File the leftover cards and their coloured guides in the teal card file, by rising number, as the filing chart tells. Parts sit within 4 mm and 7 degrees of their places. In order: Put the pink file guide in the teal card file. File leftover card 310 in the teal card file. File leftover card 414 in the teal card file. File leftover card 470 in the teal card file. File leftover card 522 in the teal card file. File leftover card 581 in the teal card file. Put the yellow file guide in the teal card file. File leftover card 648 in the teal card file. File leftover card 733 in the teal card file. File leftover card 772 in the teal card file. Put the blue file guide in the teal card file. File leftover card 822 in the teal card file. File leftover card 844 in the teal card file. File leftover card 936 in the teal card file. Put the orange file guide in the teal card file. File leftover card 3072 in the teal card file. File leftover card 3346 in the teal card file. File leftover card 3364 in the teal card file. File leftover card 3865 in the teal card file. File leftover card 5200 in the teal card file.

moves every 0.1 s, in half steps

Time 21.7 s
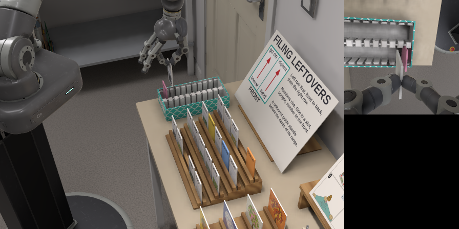C541 R491740597490599497404489474000t500487675i530596676m500509678r470596676e416616590

R500544498
R500548498
R502540498
R500526500
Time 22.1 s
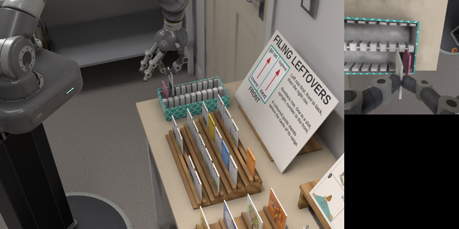C541 R492749597490599497404489474000t500487675i530596676m500509678r470596676e419621592

R497518505
R496514509
R499516506500500500500
R502524500
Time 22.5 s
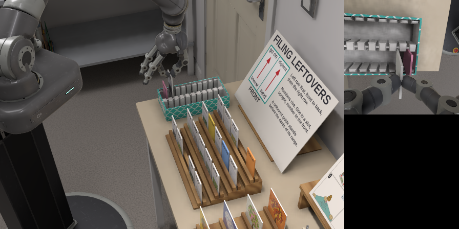C541 R491753598490599497404489474000t500487675i530596676m500509678r470596676e420623594

R503536497498500502500
R503544497
R502538500500500502500
R500526500
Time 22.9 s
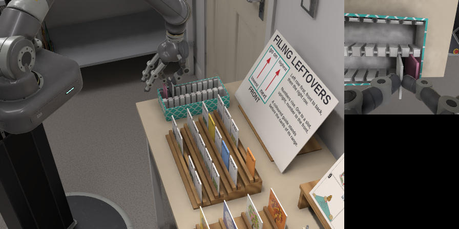C541 R492761598488599496404487474000t500487675i530596676m500509678r470596676e424629596

R500512498
hold
R500498500500500500500
hold
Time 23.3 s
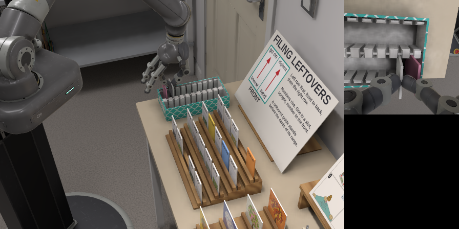C541 R492762597488599497404487474000t500487675i530596676m500509678r470596676e425630596

R500500500t500507497i500499500m500490496r500499500
Rt500502499m500497499
R502498500t500499500i500501500m500501500r500501500
R502496502t500498500i500501500m500502500r500501500
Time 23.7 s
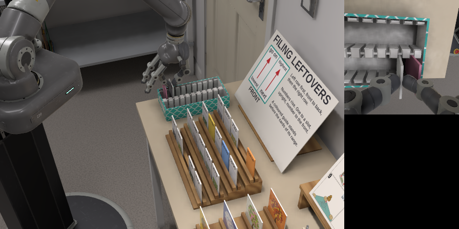C541 R492762598488599496404487474002t500486675i530596676m500511678r470596676e425630596

R502490502t500497500m500503500
R502476500t500496500m500503499
R505460495t500498500
R519446482t500498500i500511494m500504500r500511494
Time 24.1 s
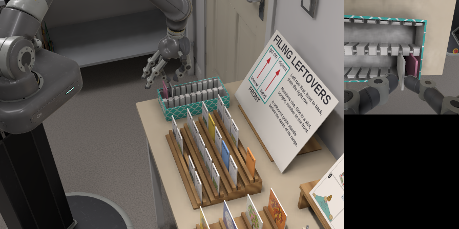C541 R493756597488599497404487474008t500483675i530596676m500514677r470596676e424627595

R536438466i500517490r500517490
R552444448i500520487r500520487
R563456439t500499500i500516489r500516489
R568468434500500500500i500512491r500512491
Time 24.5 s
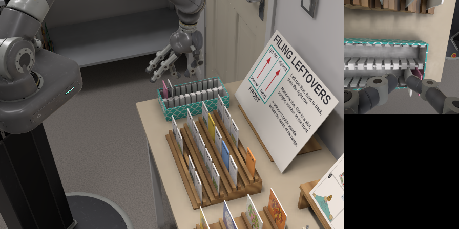C541 R505744585488599497404487474012t500482675i530618662m500517678r470618662e429622588

R570476434i500508494r500508494
R569482432500500498500
R569484432i500502498r500502498
R571486431502500498500i500501499r500501499
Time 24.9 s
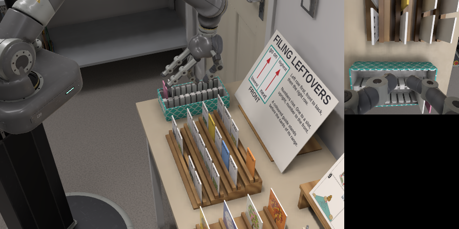C541 R521740570489599497404488473012t500481675i530624658m500517678r470624658e441624580

R571490431
R562502437
R550516448
R531534471
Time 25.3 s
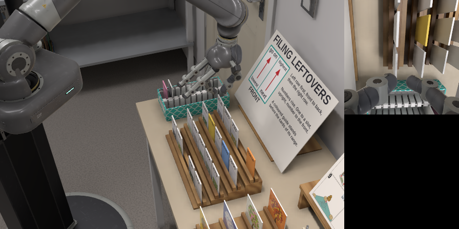C541 R534742557489599497404488473012t500481675i530624657m500517678r470624657e453629572

R512546489
R502540498
R500526500
R500510500
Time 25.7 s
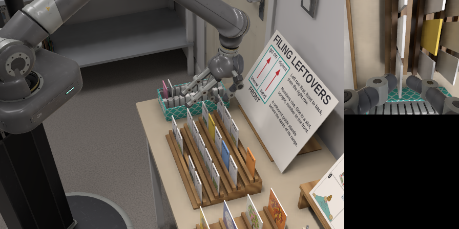C541 R534750556489599497404489473012t500481675i530624657m500517678r470624657e456634572

hold
hold
hold
R500502500t500504500m500495500
R498502500500498498500
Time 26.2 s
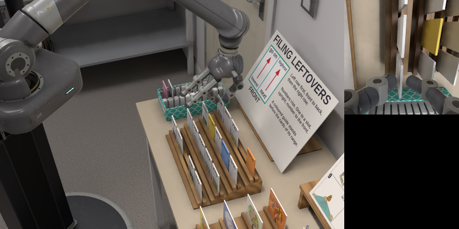C541 R534750557489599497404489473011t500482675i530624657m500516678r470624657e456634572

R498502500t500504501m500495500
Rt500504501m500495500
Rt500504500m500495500
R500498500502500500500t500501500m500498500
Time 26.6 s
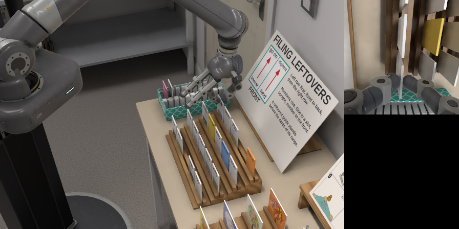C541 R534750557490599497404490473001t500486676i530624657m500511679r470624657e455634573

R500486500t500503498i500498501m500495497r500498501
R500472498t500507497i500494505m500489495r500494505
R497456503t500510496i500493506m500486493r500493506
R490446510t500509496i500492506r500492506
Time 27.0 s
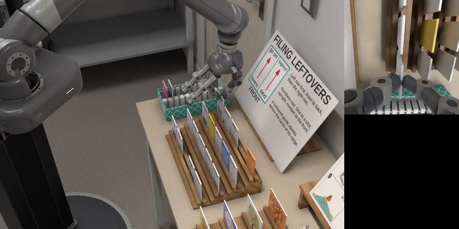C541 R534744557491600498404490472000t500487676i530620661m500509678r470620661e454630572

R470454533t500509496i500492506m500486494r500492506
R449470556i500492506r500492506e448472534
R435486569i500492505r500492505
R431496576i500492505r500492505
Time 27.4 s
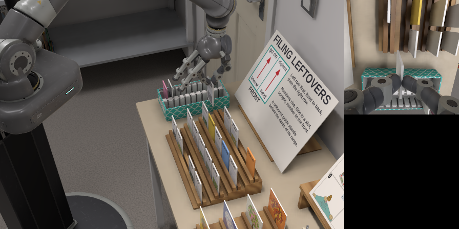C541 R524737568491600498404491473000t500487675i530610668m500509678r470610668e443623578

R430500574498500502500i500492505r500492505
R430500574i500492505r500492505
R431502576i500492504r500492504
R432502574
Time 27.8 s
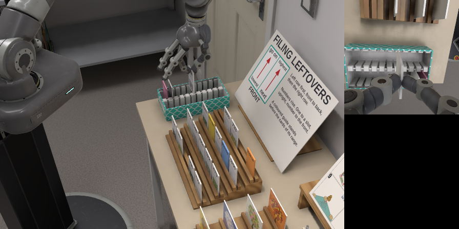C541 R509737585490600497404490473000t500487675i530600674m500509678r470600674e429619585

R440500564
R452500553i500497501r500497501
R467502536500502502500
R480502521
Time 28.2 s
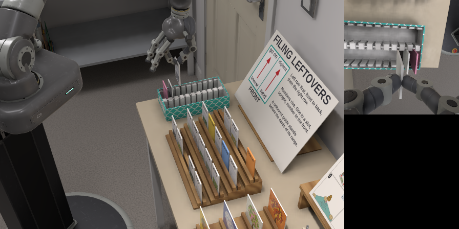C541 R498737597490599497404490473000t500487675i530595676m500509678r470595676e420618589

R492500510
hold
R500500500
hold
R500502498
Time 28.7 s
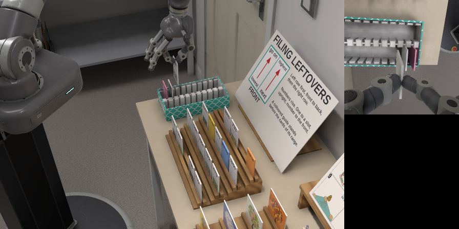C541 R497737599490599497404489474000t500487675i530595676m500509678r470595676e420618590

R500514498
R500528498498500498500
R500542498
R500548498
